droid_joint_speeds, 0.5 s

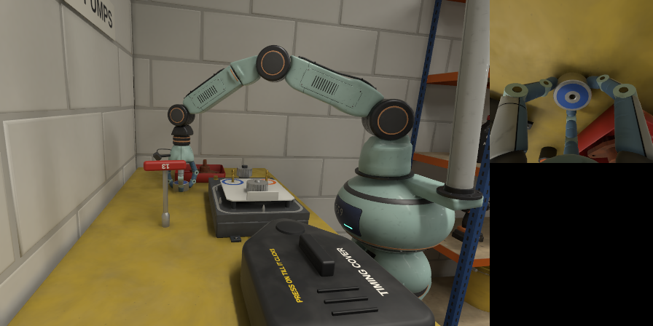R joints 20 55 64 3 54 68, 591 -226 866, 0 0 -100, 1 -100 0, 48, tips 0 -31 145, 29 18 146, -27 15 145. Torso joints 296. Base. Camera 547 748 1161, -18 -96 -21, -98 17 5

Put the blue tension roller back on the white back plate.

[0.00, -0.08, 0.01, 0.00, 0.07, 0.00, 0.76, 0.000, 0.000, 0.000, 0.000, 0.000, 0.000, 0.000, 0.000, 0.000, 0.000, 0.000, 0.000, 0.000]
